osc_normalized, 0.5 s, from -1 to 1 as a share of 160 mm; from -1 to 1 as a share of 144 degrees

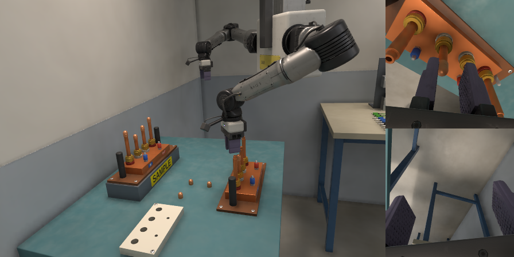R 307 -398 322, 0 0 -100, 0 -100 0, 94. L 400 361 163, 0 0 -100, 0 -100 0, 27. Base. Camera 675 1197 519, -16 -94 -30, -98 19 -8

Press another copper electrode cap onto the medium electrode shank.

[0.000, 0.000, 0.000, 0.000, 0.000, 0.000, -1.00, 0.458, -0.204, -0.453, 0.000, 0.000, 0.000, 0.27, 0.000, 0.000, 0.000]
